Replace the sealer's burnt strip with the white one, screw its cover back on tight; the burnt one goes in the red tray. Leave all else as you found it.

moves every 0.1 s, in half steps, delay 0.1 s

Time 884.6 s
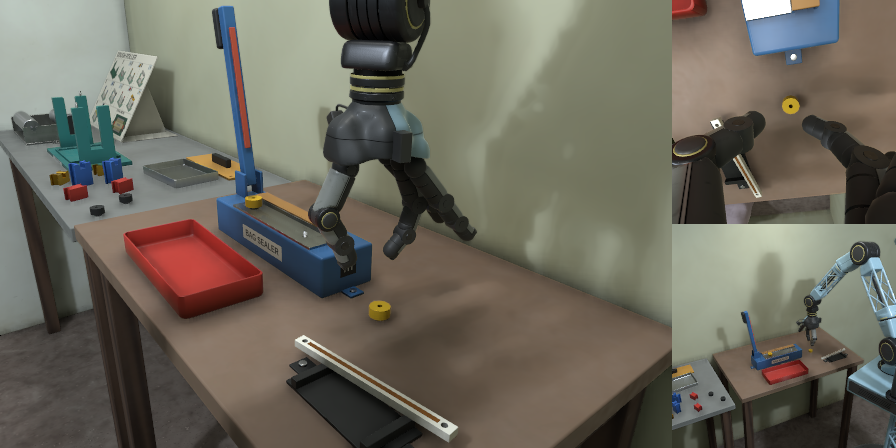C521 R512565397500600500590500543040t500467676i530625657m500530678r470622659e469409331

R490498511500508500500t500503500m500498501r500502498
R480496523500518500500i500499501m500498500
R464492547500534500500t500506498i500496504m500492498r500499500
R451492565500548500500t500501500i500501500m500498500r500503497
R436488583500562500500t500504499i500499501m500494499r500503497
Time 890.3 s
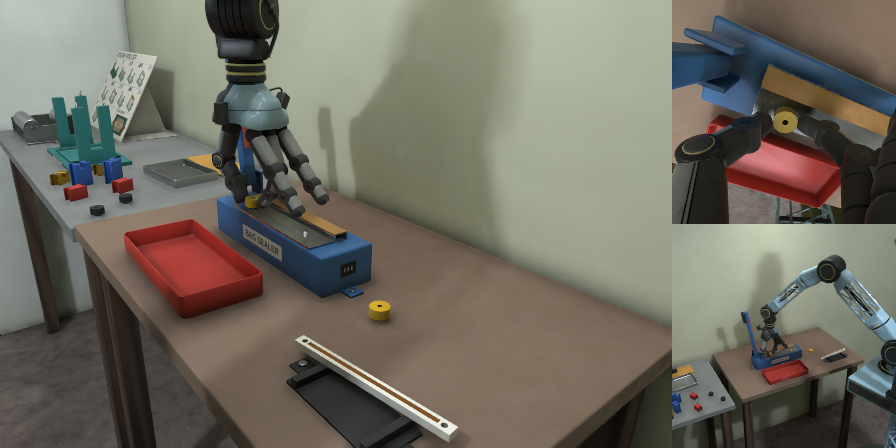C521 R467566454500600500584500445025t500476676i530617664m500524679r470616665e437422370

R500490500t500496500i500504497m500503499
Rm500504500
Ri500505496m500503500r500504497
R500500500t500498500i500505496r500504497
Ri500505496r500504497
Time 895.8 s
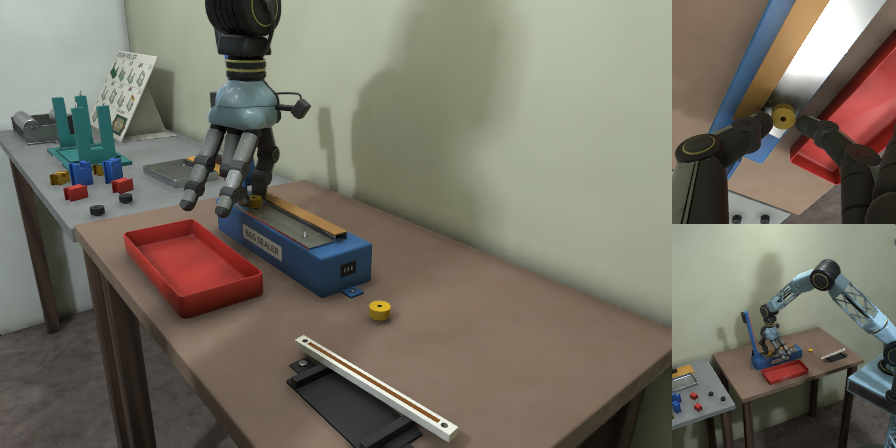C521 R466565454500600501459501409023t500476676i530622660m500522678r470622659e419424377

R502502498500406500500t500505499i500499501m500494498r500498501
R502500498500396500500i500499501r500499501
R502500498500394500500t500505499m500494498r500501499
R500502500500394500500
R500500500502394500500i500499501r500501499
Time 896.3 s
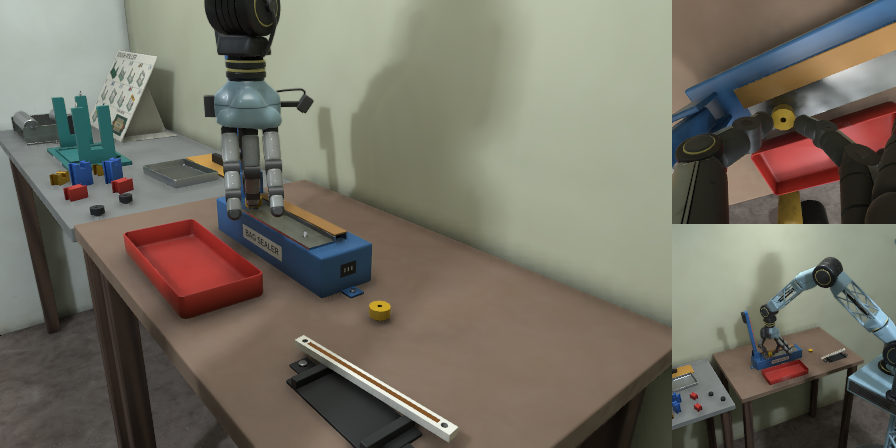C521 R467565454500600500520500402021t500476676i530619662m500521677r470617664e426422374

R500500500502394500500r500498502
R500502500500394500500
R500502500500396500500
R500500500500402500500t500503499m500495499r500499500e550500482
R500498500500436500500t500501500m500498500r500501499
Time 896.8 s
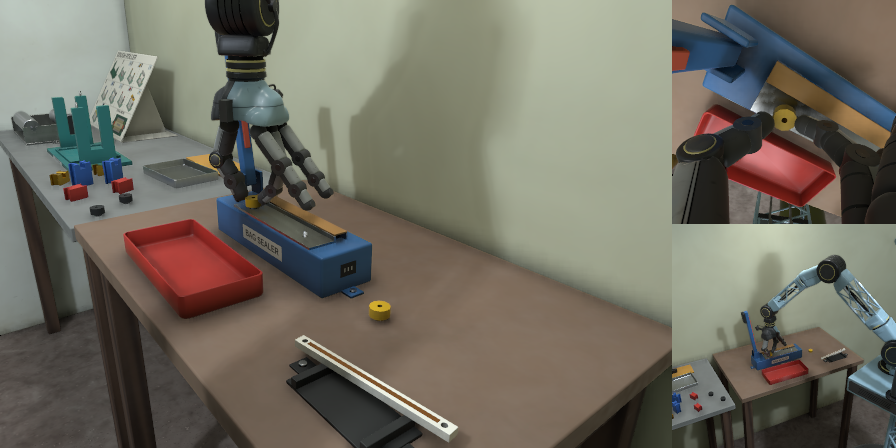C521 R467565454500600500594500466021t500477675i530618663m500522677r470616664e437421370

R500496500500482502500t500499500m500499500
R498498500500538502500m500501500
R498498500500580500500t500498500
R498500502500600500500m500501499
R498500502500604500500t500496500m500503500
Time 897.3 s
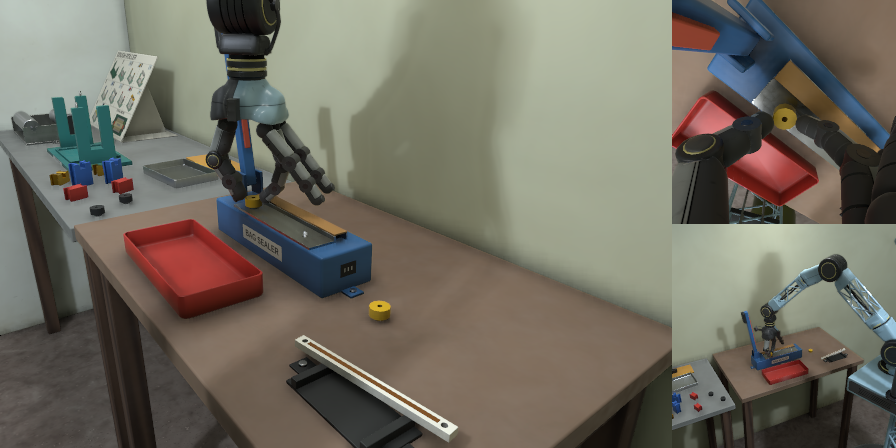C521 R467565454500600500595500468023t500476676i530618663m500523678r470617663e438421370

R502502500500604500500m500504500
R500500500500606500500t500496500i500501499r500501499
R500500500498604500500i500504497m500501500r500504497
R500500500498604500500t500500501i500507494r500507494
R502502500498604500500t500504500m500496500e459510516
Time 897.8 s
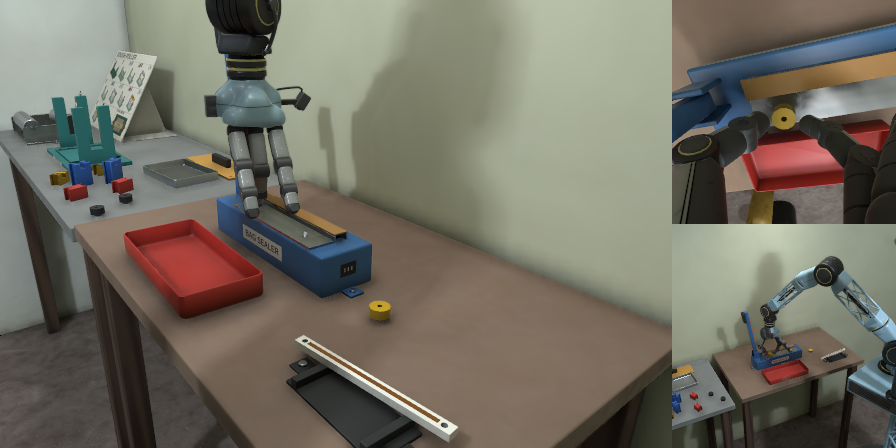C521 R467565454499600500531500405032t500472676i530618663m500527678r470619662e426422374

R500502500500604500500t500505500
R500502500500582500500t500506499m500496500
R500504500498542498500t500501500m500496500
Rt500502499m500498499e484506510
Rt500505499i500498502m500494498r500501499
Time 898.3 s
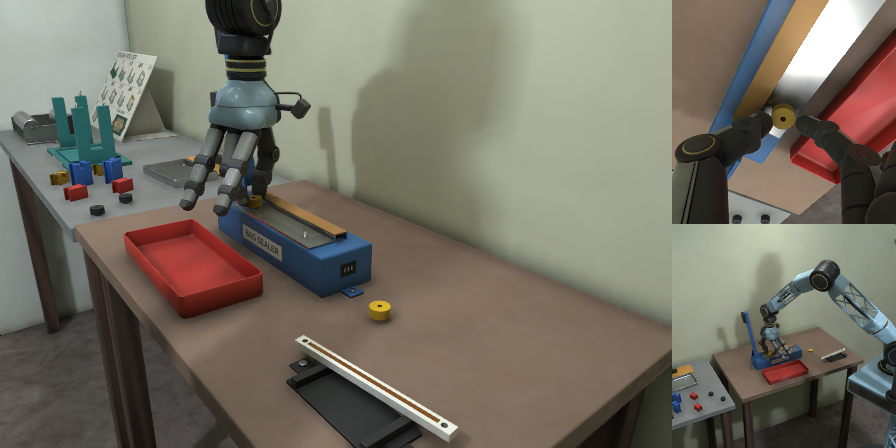C521 R466565454500600500459500409023t500476676i530625657m500522678r470622660e417424378

R503504496500498500500i500496503r500499501
Rt500504499i500495504r500498502
Ri500496503
R503504496498492500500i500494505m500496499r500498501
R503502496500458500500i500494504
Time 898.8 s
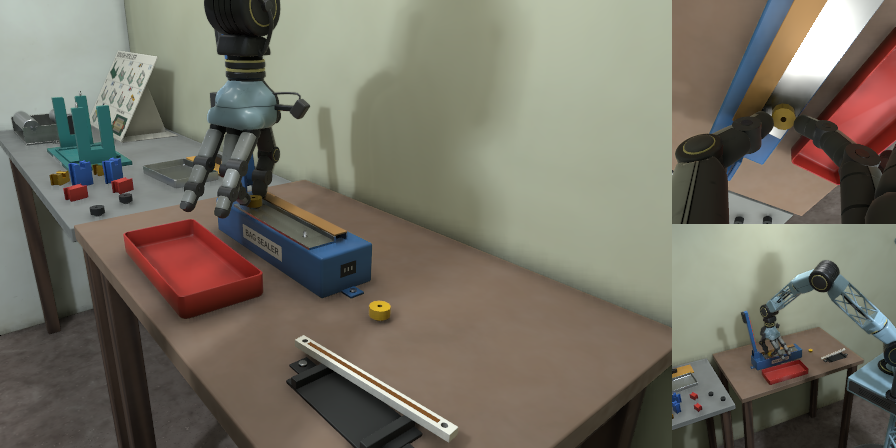C521 R467565454500600501459501409021t500476676i530620661m500521677r470620661e416424378

R503502496500420500500i500495504r500499501
R503502494500398500500r500496503
R503502496500394500500
R500502498500394500500r500498501
R502502498500392500500r500498501
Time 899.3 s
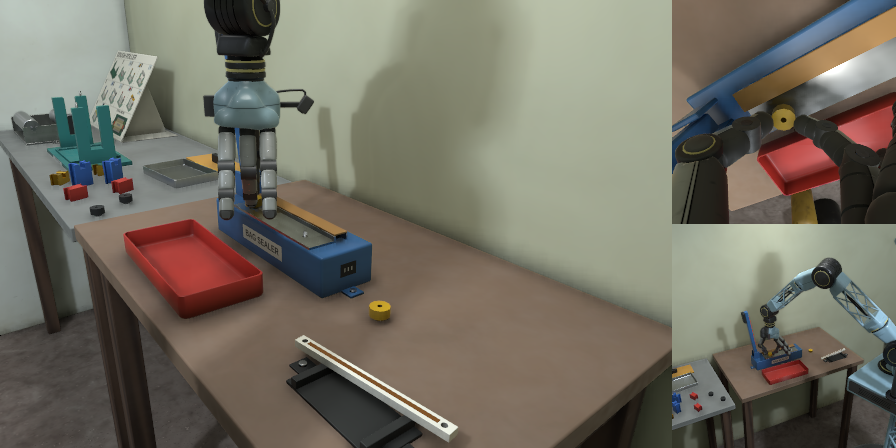C521 R467565454500600500520500402021t500476676i530614666m500521677r470615665e424422375

R500502498500392500500
R500502498500394500500
R500502500500394500500
R500500500500394500500
R500500500500414500500t500502499m500498499
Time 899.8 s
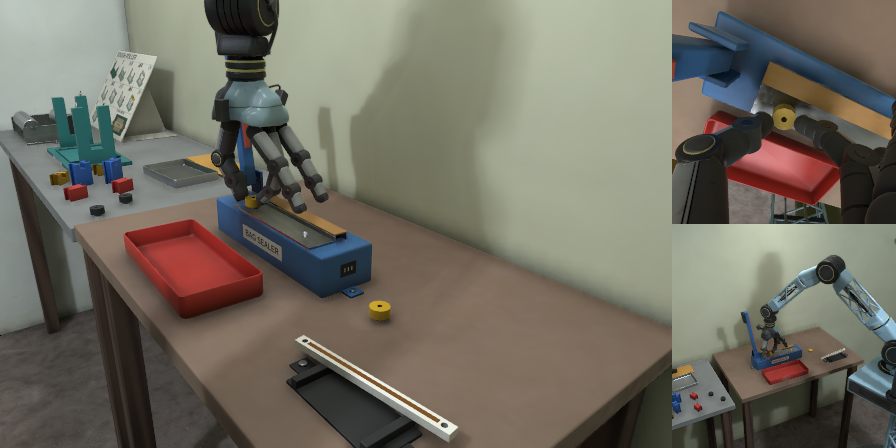C521 R467565453500600500590500456021t500477675i530614666m500521677r470613666e434421371

R500498500502454502500t500499500m500499500
R500498502502508502500m500500499
R500498502500560500500t500498500m500500499e483500505
R498498502498592500500t500498500m500501500
R500500502500604500500t500498500m500501500
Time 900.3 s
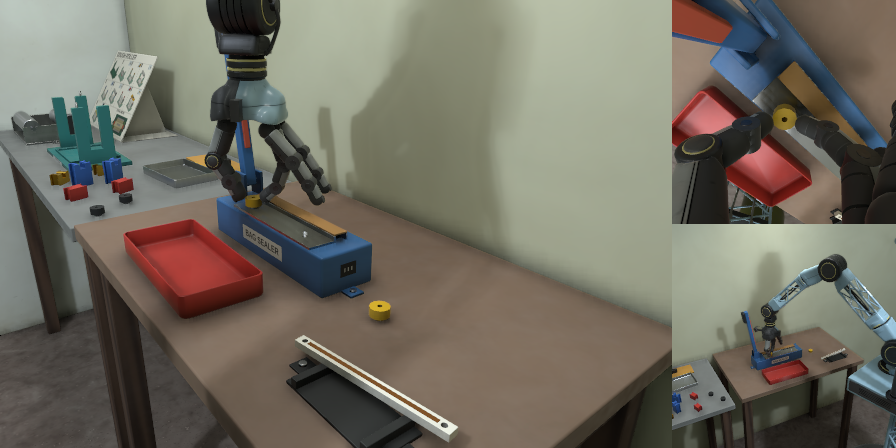C521 R467565454500600500597500476023t500476675i530614666m500523677r470613666e437421370

R500500502500604500500t500496500m500503500
R500502502500604500500i500501499m500503500r500501499
R500500502498604500500t500497500i500504497r500504497
R502500500500604500500i500507494m500502501r500508494
R500500502500604500500t500501500i500510492m500500501r500510492
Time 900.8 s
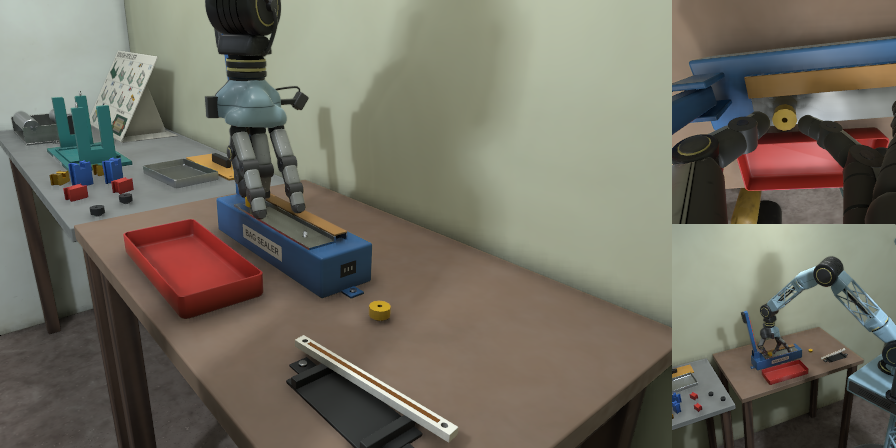C521 R467565454500600500540500408030t500472675i530615665m500526677r470614665e426422374

R500502500500604500500t500504501m500497501r500508494
R500502500498596500500m500496500
R500504498498562500500t500504500m500495500
R500504498498518500500t500501500m500499500
R502506498500462500500t500504498i500499501m500494498r500498501
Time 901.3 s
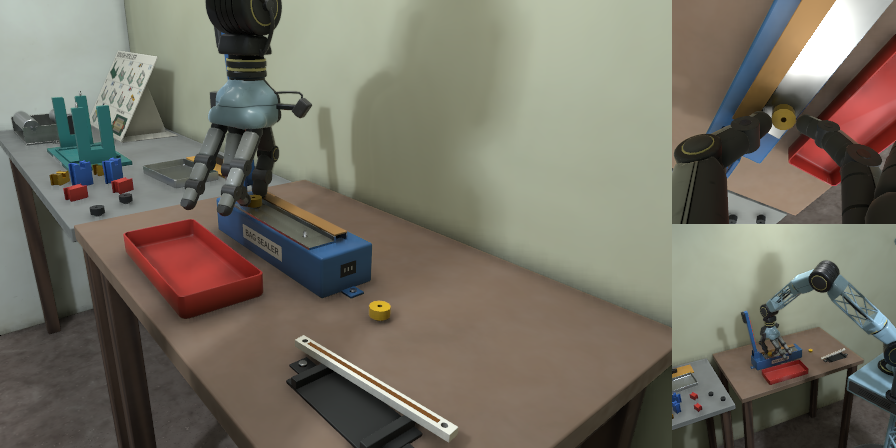C521 R467565454500600500463500407026t500475676i530625657m500524678r470625657e416425378

R500504498500420500500t500505499i500497503m500493498r500496503
R500504498500398500500i500495504m500493498r500496504
R500502498500394500500t500504499i500495504r500494505
R500502498500394500500t500505499i500496503m500492498r500493506
R500502498500394500500t500506498i500493505m500491497r500493505
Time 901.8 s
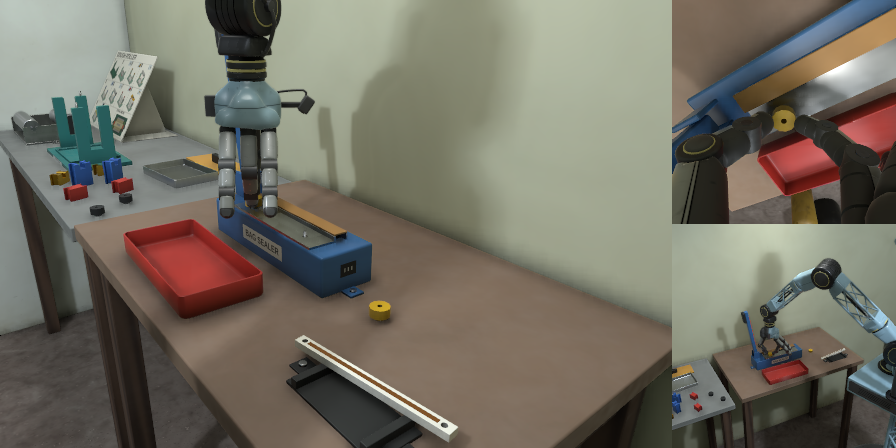C521 R467565454500600500511500401022t500477676i530621661m500521677r470621660e423423376

R500502498500394500500t500507498i500492506m500490497r500494504
R500502498500394500500i500492506r500495504
R500500498502394500500i500493505m500489497r500494504
R498500498502394500500
R498500498500416502500t500503499i500499500m500495498r500499501
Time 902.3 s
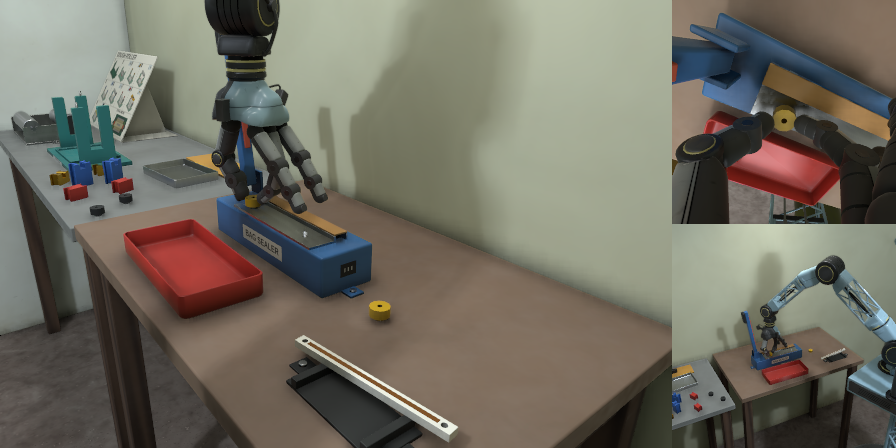C521 R467565454500600500590500457021t500477675i530610668m500521677r470611668e433421371

R498498498500456502500t500499500i500503498m500499500r500504497
R498498500500508500500m500500499
R500498500500560500500t500498500m500500499
R500500502500592500500t500498500
R500500502500604500500t500498500m500501500
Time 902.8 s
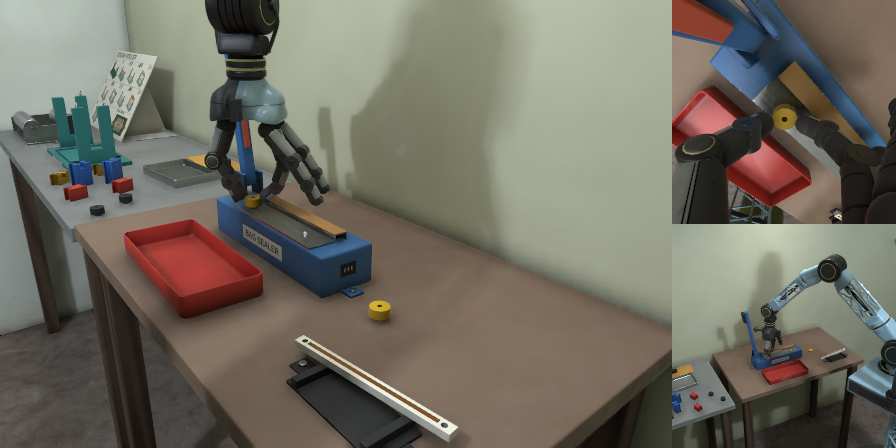C521 R467565454500600500597500476023t500477675i530612667m500523677r470612667e436421370

R500500502498604500500t500496500m500503500
R500500502498604500500e461508518
R502502502500604500500t500497500i500504497r500504497
R502500500500604500500t500498500i500508494r500508494
R500500500500604500500t500501501i500512490m500500501r500512491
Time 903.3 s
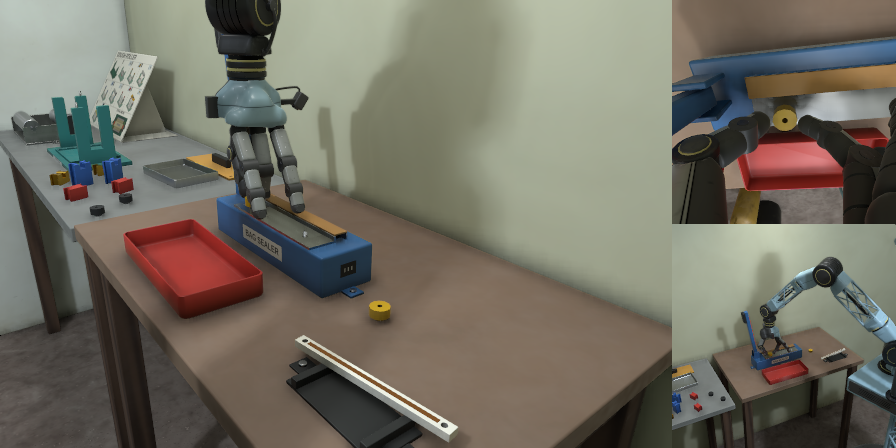C521 R467565454500600500540500408030t500472675i530612667m500526677r470613666e425422375

R500502502498604500500t500504501m500497501
R500502500498598500500t500504500i500506495
R502502500500562500500t500505500m500495500
R502504498500518500500t500501500m500499500e485508508
R505504497500462500500t500504499i500497502m500494498r500499501
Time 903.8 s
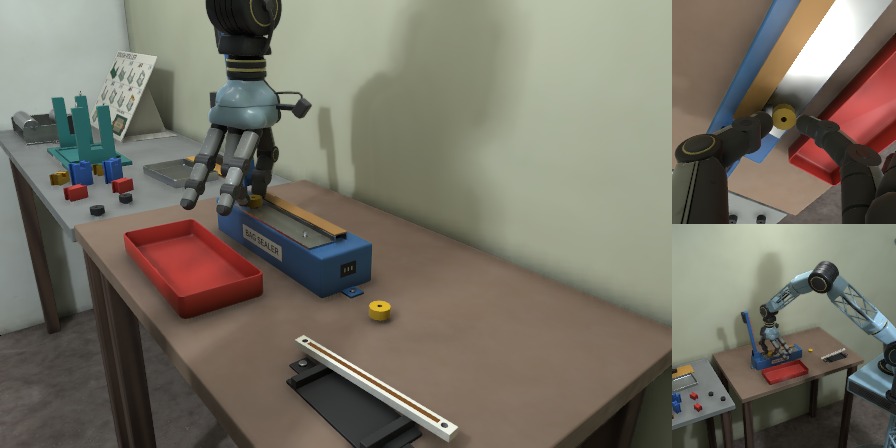C521 R467565455500600500463500407024t500476676i530625657m500524678r470625657e415425379

R503504496500420498500t500508497i500494505m500486495r500495504
R503502496500398498500t500513495i500493506m500480492r500491507
R503500496500394500500i500492506r500492507
R502502498500392500500t500513496i500492506m500481493r500492506
R504502499500392500500i500492506r500492506
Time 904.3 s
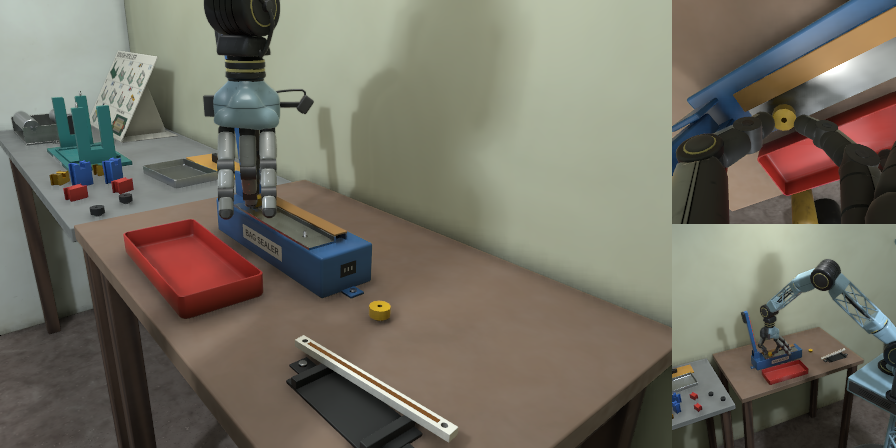C521 R467565454500600500520500402020t500478675i530618663m500521677r470617663e420423376

R504500499500394500500i500492505r500492505
R504502499500394500500i500492505r500492505
R502500500502394500500i500492505r500492505
R502500500502394500500i500492505r500492505
R502500500502416500500t500506498i500498501m500490497r500498501e545498483
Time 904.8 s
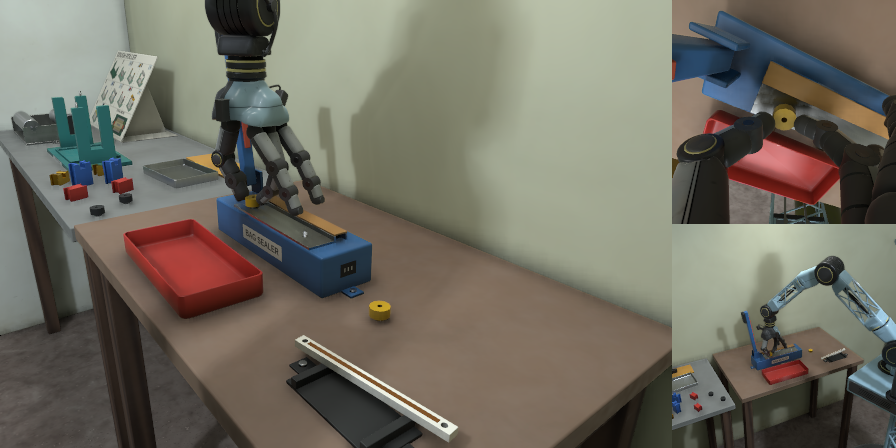C521 R467565454500600500590500457020t500478675i530606671m500521677r470606671e431421372

R500498500500454500500t500499500i500504497m500499500r500504497
R500496502500508500500m500501500
R500498502500558500500t500499500
R500500502500592500500t500499500r500502499
R502500500500604500500m500501500
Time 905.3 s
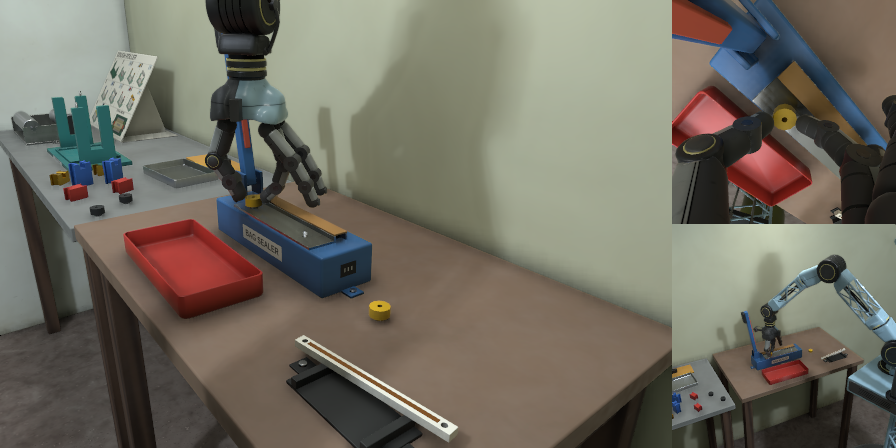C521 R467565454500600500597500476023t500477676i530607670m500523678r470607670e434421371

R500500502500604500500t500496500m500504500
R500500502498604500500t500495500
R502502502498604500500m500502500
R502502502500604500500i500508495r500507495
R500500500500604500500t500502500i500517487m500498500r500517487
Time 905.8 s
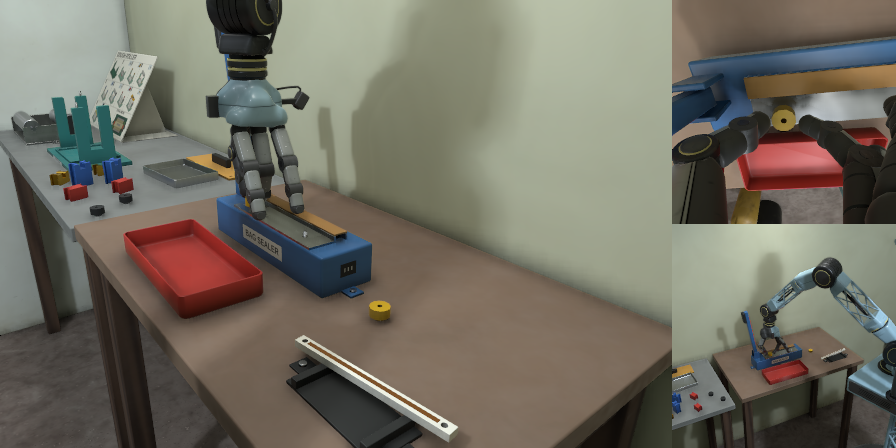C521 R467565454500600500548500412030t500473676i530607669m500526678r470608670e423423376

R500500500498604500500t500505500i500516488m500495500e461512516
R500504500498596500500
R500504500498562500500t500505500m500495500
R500504498500526500500t500501500i500501500m500497499r500501499e476510510
Rt500505498i500496504m500491496r500496504
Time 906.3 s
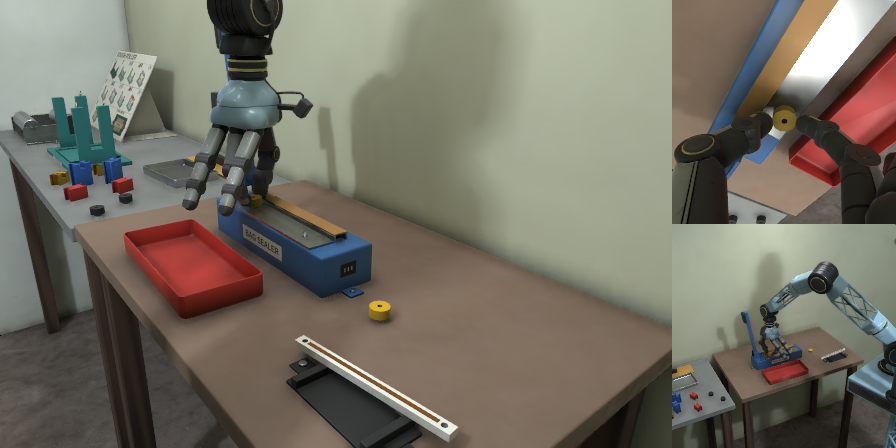C521 R467565455500600500463500407024t500476676i530624657m500523678r470624657e414426379

Rt500509496i500493506m500483493r500493506
Rt500511496i500493506m500481493r500493506
Ri500492506r500492506
Rt500507498i500492506m500487496r500492506
R500504498500476500500i500492506r500492506
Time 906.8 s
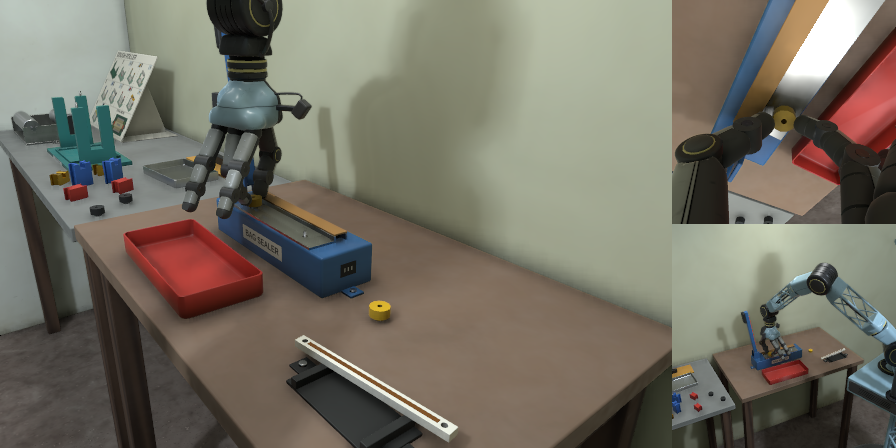C521 R467565454500600500458500409020t500478675i530617663m500521677r470617663e412426380

R500504498500436500500i500492505r500492505
R500502498500406500500
R500502498500394500500
R500502498500394500500i500495503r500495503
R500502498500394500500
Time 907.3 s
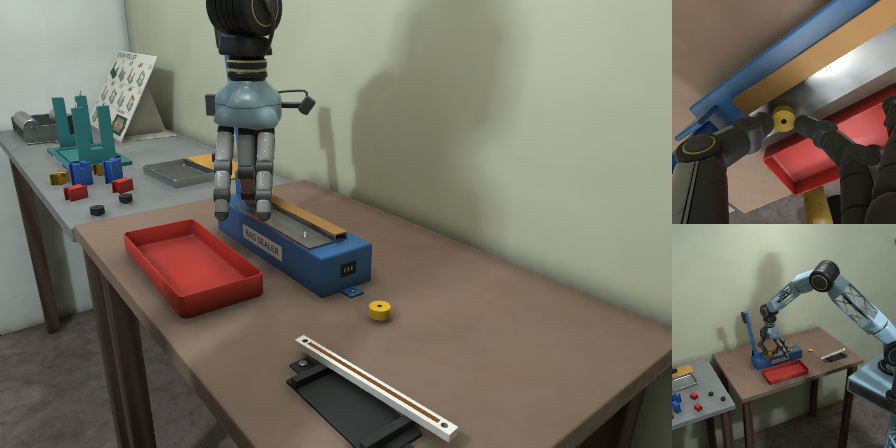C521 R467565454500600500511500401020t500477675i530607670m500521677r470606670e418424377

R500502498500392500500
R500502498502392500500
R500502498502392500500
R500502498500392500500
R500502498500400500500t500506498i500499500m500490497r500499500
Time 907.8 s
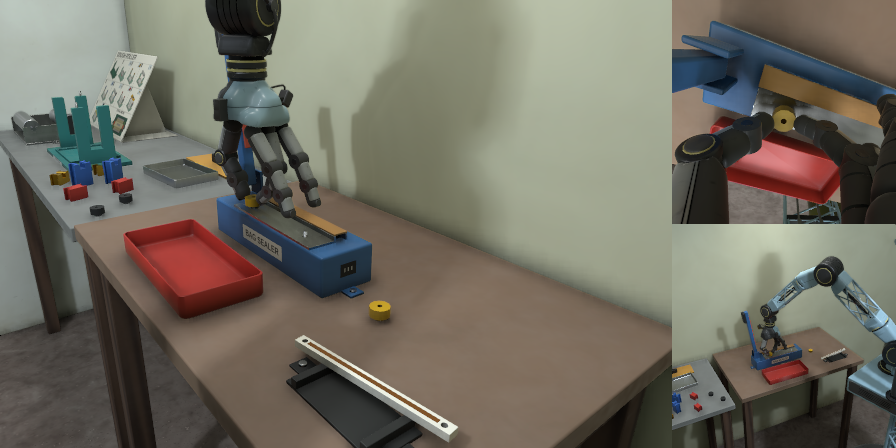C521 R467565454500600500581500441020t500477675i530603673m500521677r470602673e429422373

R500500498500434500500t500502499m500497499
R498498498500478500500t500499500i500501500m500501500r500501500
R498498500500534502500i500501500r500501500e493500503
R498498500500578502500t500499500
R500500502500600500500t500498500m500500499
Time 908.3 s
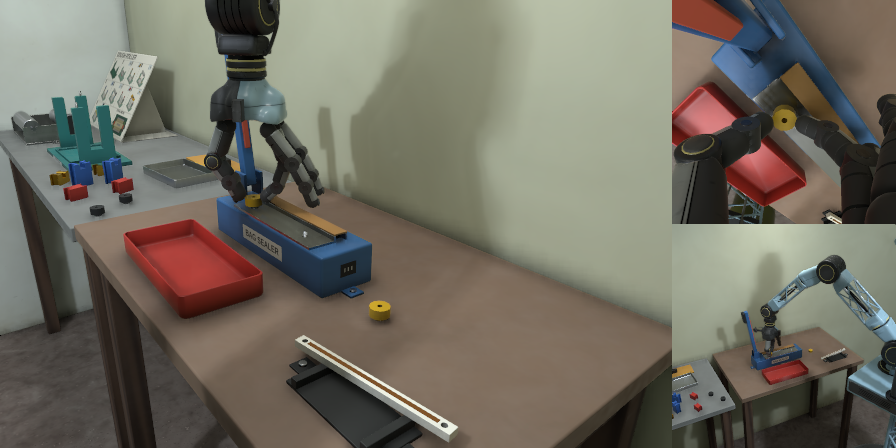C521 R467565454500600500599500490023t500476675i530603673m500523678r470603673e433421371

R500500502500604500500t500496500m500502500
R502500502498604500500
R502500502498604500500t500498500m500502500
R500500502498604500500t500499500i500508495m500502500r500508495
R498500502500604500500t500499501i500520486m500501501r500519486
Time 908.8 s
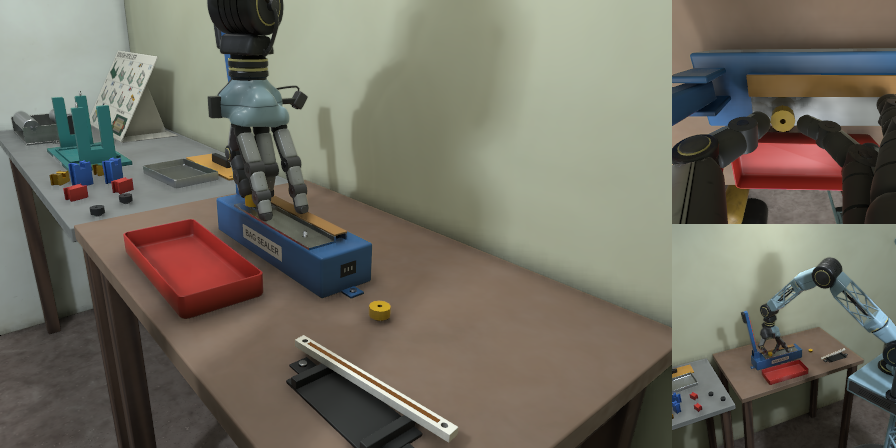C521 R467565454500600500556500417028t500473675i530603673m500524677r470603673e423423376

R502502500500604500500t500502501i500521485m500497501r500521484e461512516
R500504500498604500500t500504501r500515488
R500504500498582500500m500495500
R500504500498542500500t500501500m500499500
R502506498500490498500t500503499i500501499m500493498r500499501
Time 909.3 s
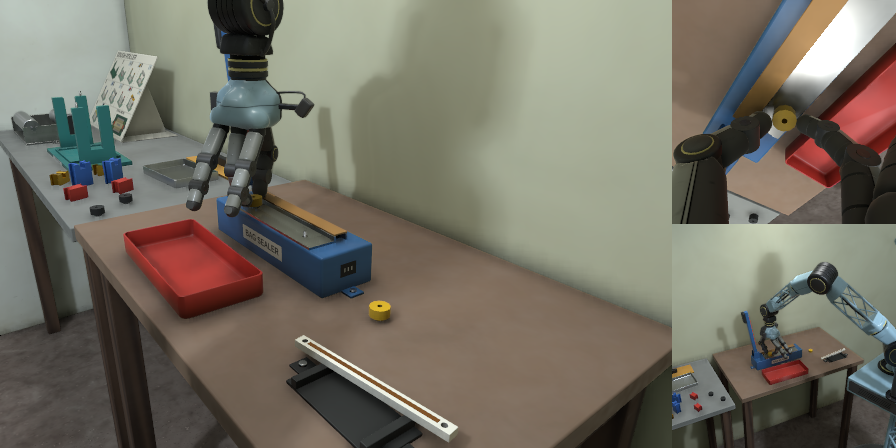C521 R467564455499600500463500407025t500475676i530623659m500524678r470624657e412426380

R503506496500438500500t500508497i500497502m500486495r500495504
R501504496500406500500t500511496i500493506m500479492r500493506
R502504498500394500500t500511496i500491507r500492506
R500502498500392500500t500512496i500493505m500480493r500492506
R502502498500392500500i500494504r500492506
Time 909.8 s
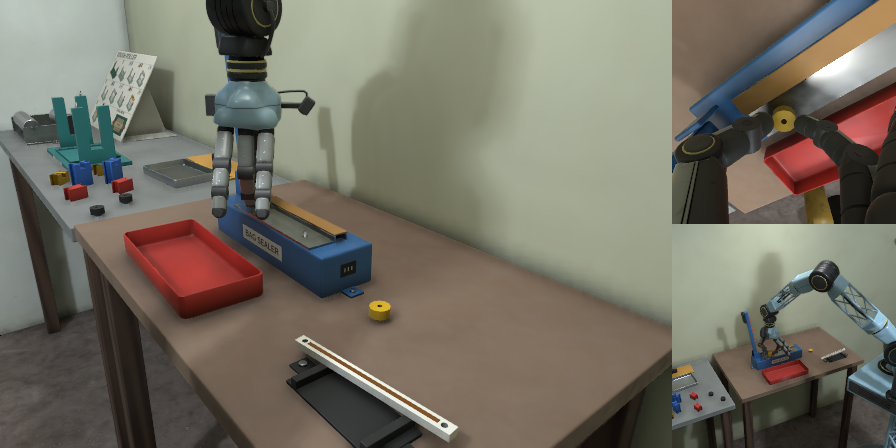C521 R467565454500600500511500401021t500477675i530615665m500521678r470618662e418424378

R502502498500392500500i500494504r500492505
R500502498500392500500i500493504r500492505e554492480
R500502498502394500500i500494504r500492505
R500502498502394500500i500495503r500492504
R500500498500400500500t500509497i500497502m500485495r500495503
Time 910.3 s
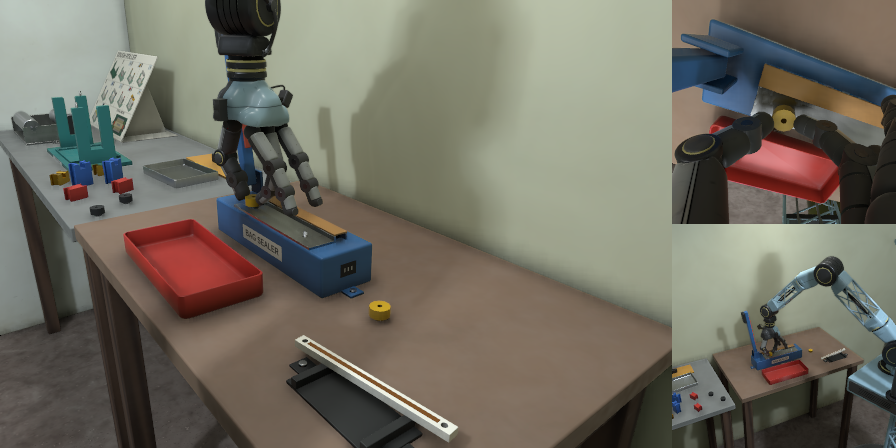C521 R467565454500600500586500448021t500477675i530605672m500521678r470606670e429422373

R500500500500432500500t500503499i500500499m500495498r500501499
R500498500500478500500t500499500i500503498m500500499r500505497
R498498500500534500500i500503498m500501500r500505497
R498498502500578500500t500499500
R500500502500600502500t500499500m500501500
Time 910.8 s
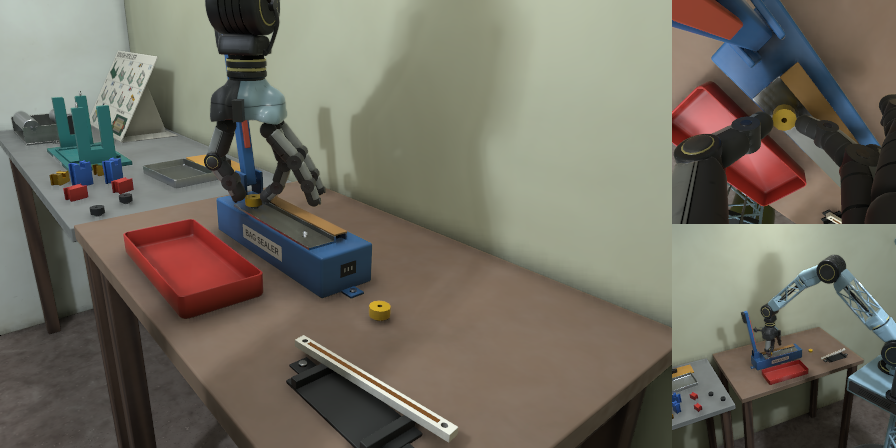C521 R467565454500600500599500490023t500476675i530605672m500522678r470605671e434421371

R500500502500604502500t500497500m500502500
R502500502498604500500t500497500m500503500
R500500502498604498500t500497500m500502500
R500500502498604500500i500509494m500502500r500508495
R500500500500604500500t500499501i500519486m500499500r500518487
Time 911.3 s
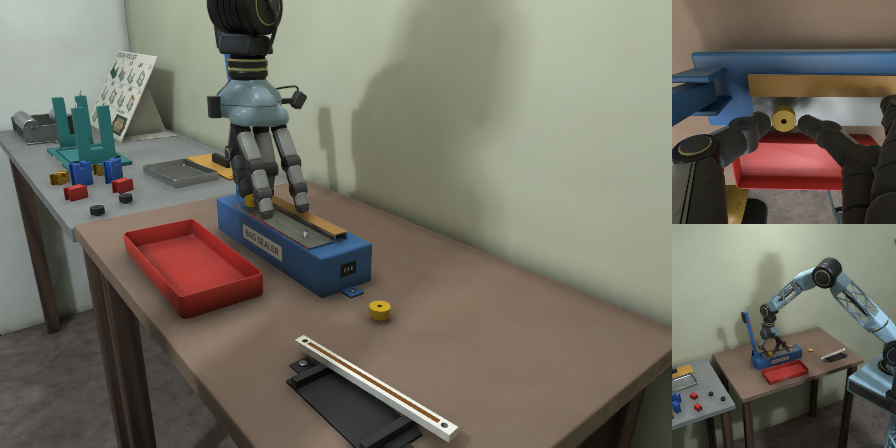C521 R467565454500600500556500417029t500473675i530605671m500525678r470607669e423423376

R502502500500604500500t500503501m500496500
R500504500498604500500t500504500i500511491m500495500
R500504500498582500500t500505500m500495500r500504497
R502504500500542498500t500501499i500501499m500498499
R504504499500490498500t500504498i500497502m500490496r500496503e511498498
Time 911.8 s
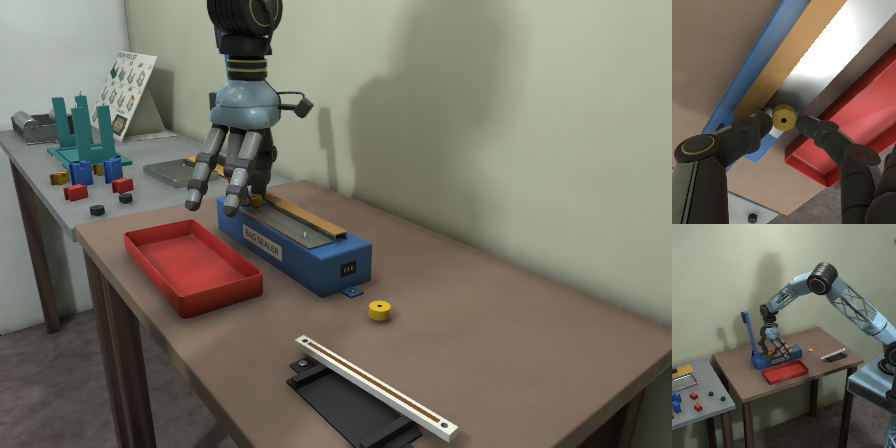C521 R467565455499600500464500407024t500476675i530624658m500523678r470624657e412426380

R505504497500440500500t500508497i500493506m500483493r500493506
R505502497500406500500t500511496i500493506m500480492r500493506
R503500496500394500500i500492506r500492506
R502500498500392500500i500492506r500492506
R504500499500392500500i500492506m500482493r500492506
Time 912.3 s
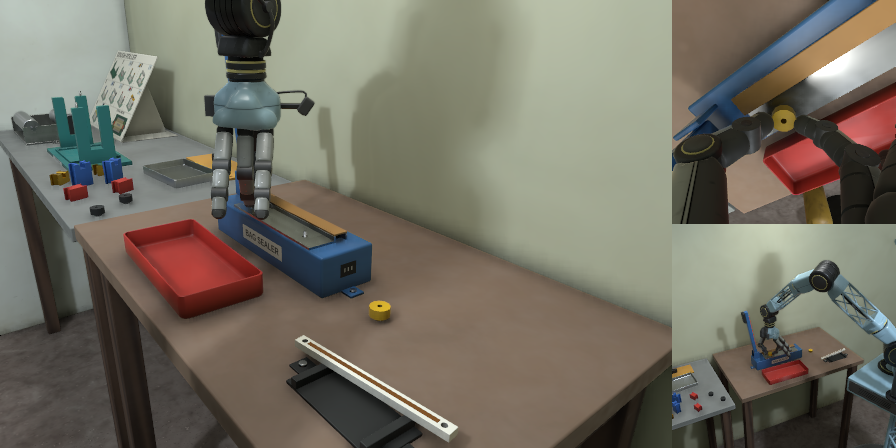C521 R467565454500600500511500401021t500477675i530617664m500521677r470617663e418424377

R502500498502394500500i500492505r500492505
R502500500502394500500i500492505r500492505
R502500500502394500500i500493504r500492505
R502500500500394500500i500492504r500492505
R500498500500402500500t500508497i500495503m500486495r500495503
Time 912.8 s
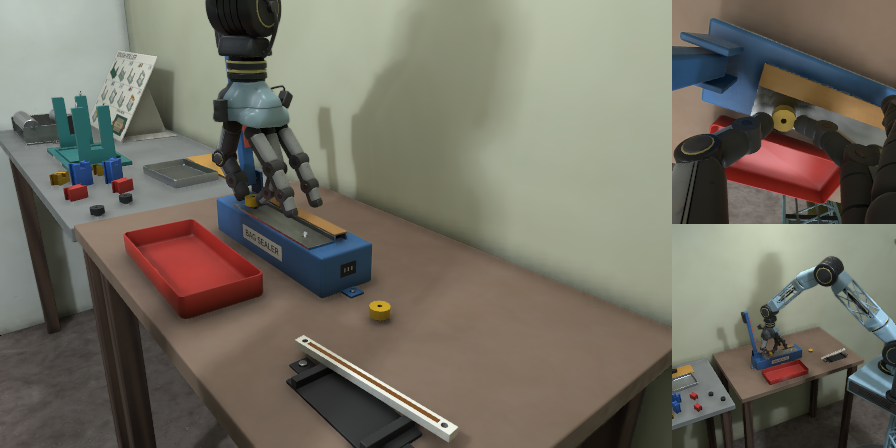C521 R467565454500600500586500449021t500477675i530605671m500521677r470605671e429422373

R500498500500436500500t500503499i500501499m500495498r500501499
R498496500502480500500t500499500i500505497m500501500r500505497
R498496502500536500500
R500496502500580500500t500499500e472502510
R498500502500602500500t500498500m500500499
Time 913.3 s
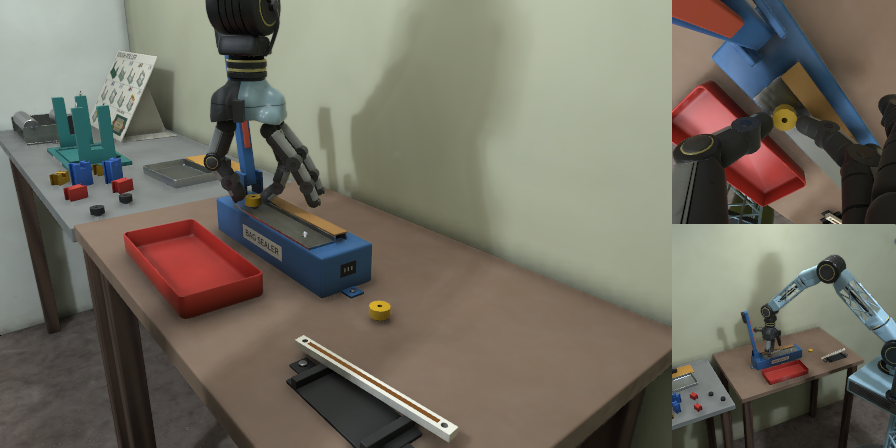C521 R467565453500600500599500484024t500476675i530604671m500523677r470605671e433421371

R500502500500606500500t500497500m500501500
R500500502500604500500m500502500
R500500502498604500500t500499500
R502500502498604500500t500498500i500509495m500502500r500509494
R502500502500604500500t500498501i500518487m500502501r500519486
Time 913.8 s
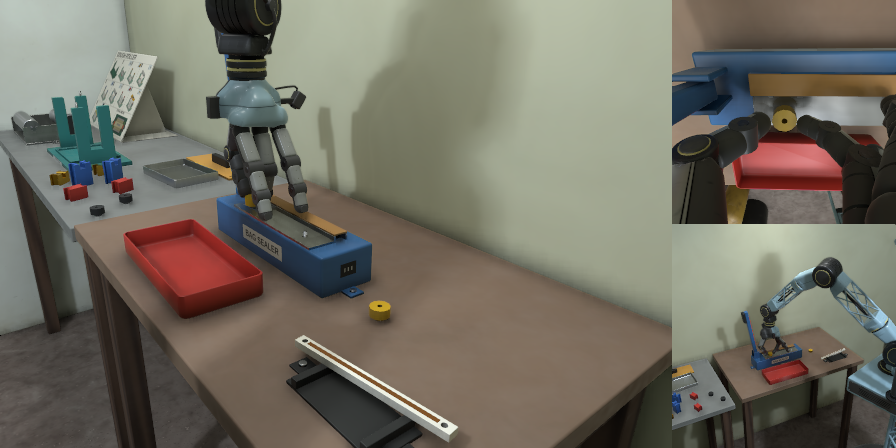C521 R467565454500600500548500412028t500473675i530605671m500524677r470606671e423423375

R500502502500604500500t500501501i500517487m500498501
R500504498498604500500t500503501m500497501
R500504500498582500500m500495500
R500504498500542500500t500504501m500495500
Rt500501500m500496499
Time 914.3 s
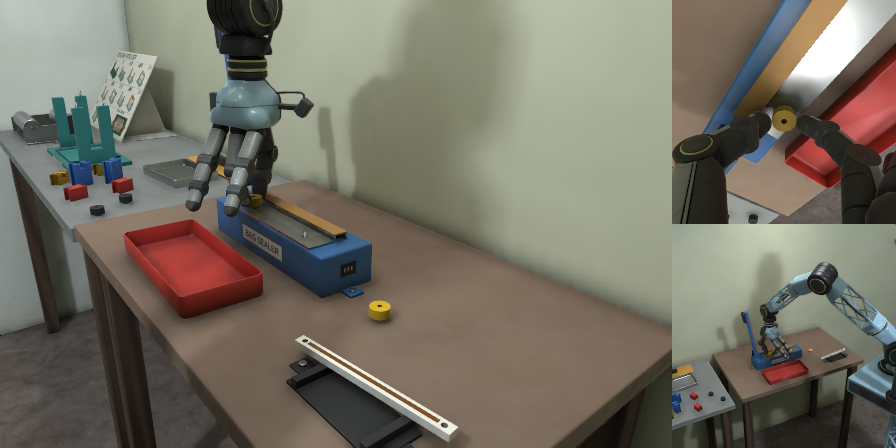C521 R467565455500600500463500407026t500475676i530624657m500523678r470624657e412426380

R503506496498500500500t500506498i500495504m500489496r500495504
Rt500511496i500493506m500482493r500493506
Rt500512495i500493506m500480492r500493506
R502504498t500513496i500492506m500480492r500492506
R502504498500490500500t500512496i500492506r500492506
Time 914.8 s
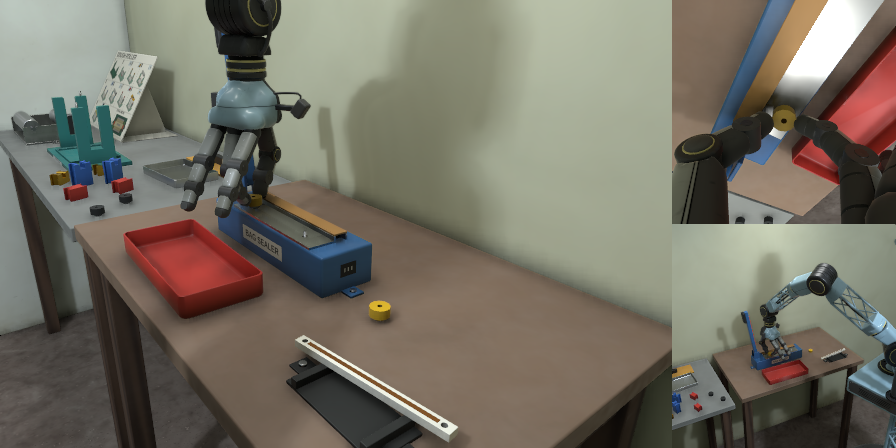C521 R467565455500600500458500409021t500476675i530620661m500521678r470620661e411427380

R502504498500456500500i500492506r500492506
R503504496500420500500i500492505r500492505
R503502496500398500500i500492505r500492505
R502502498500392500500i500492505r500493504
R502502498500392500500i500492505r500493504e553488482
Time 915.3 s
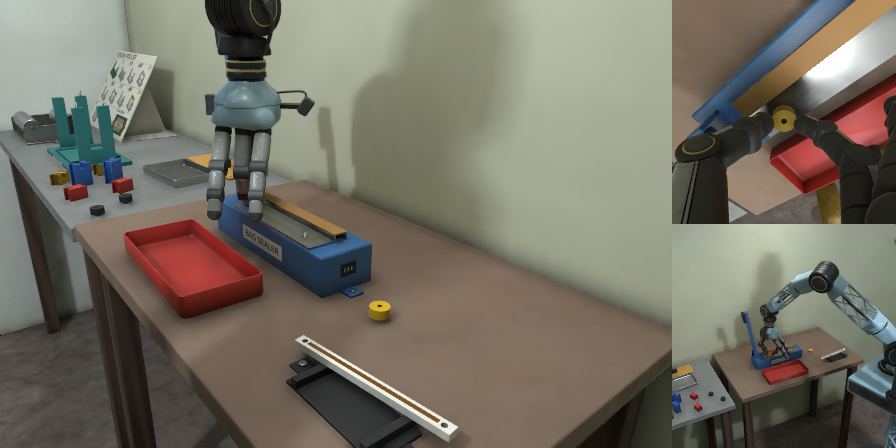C521 R467565454500600500501500400021t500477675i530607670m500521678r470607671e416424378

R502502498500394500500
R502502498500394500500r500495502
R500502498500392500500
R500502498500392500500r500497501
R500502498502392500500r500496502
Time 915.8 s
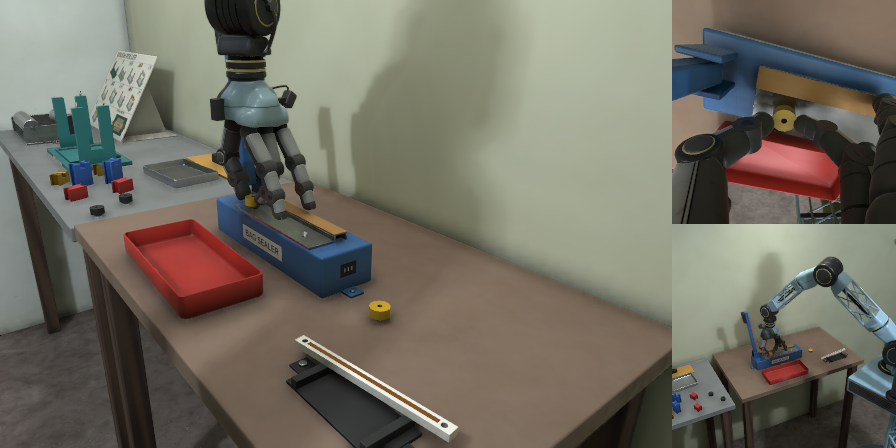C521 R467565454500600500580500441021t500477675i530599675m500521678r470598675e428422374

R500500500502414500500t500506498m500490497r500499501
R500498500500454500500t500499500m500499500r500501499
R498498500500508500500m500501500r500502499
R498498502500558502500t500499500
R500498502500590502500t500499500m500500499
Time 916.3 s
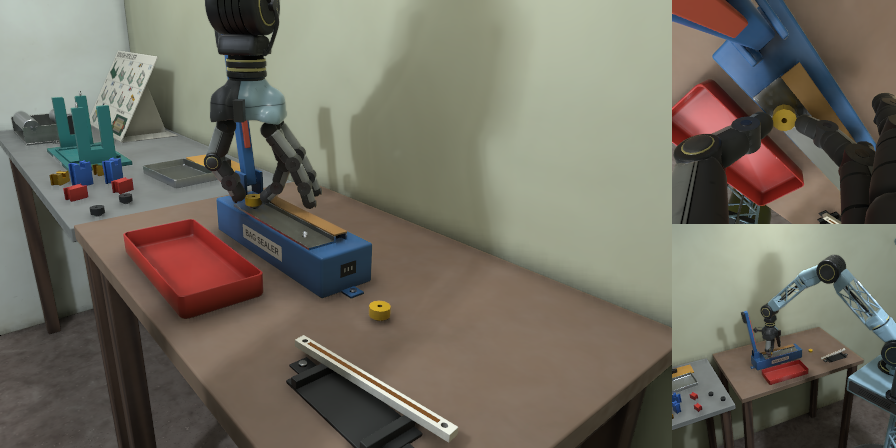C521 R467565454500600500599500489024t500476675i530599675m500523678r470597675e434421371

R502500502498604500500t500498500m500500499
R500502502498606500500t500496500m500502500e459506518
R500500502500604500500
R502500500500604500500t500498500m500502500
R500500502498604500500i500505497m500502500r500505497
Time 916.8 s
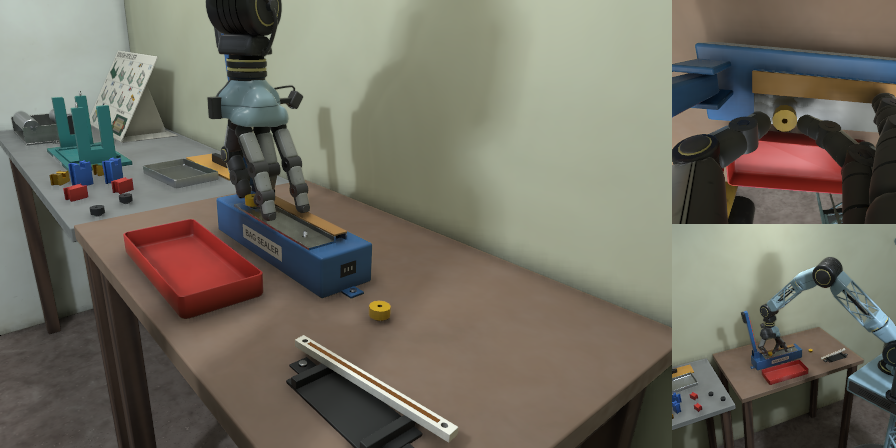C521 R467565454500600500563500422028t500473675i530599675m500525678r470598675e424422375

R500500502498604500500t500501500i500526482m500498500r500527482
R500502500498604500500t500503501m500496501
R500504498500596500500m500496500
R500504500500562498500t500504500m500495500
R500504500498518498500t500499500m500498499
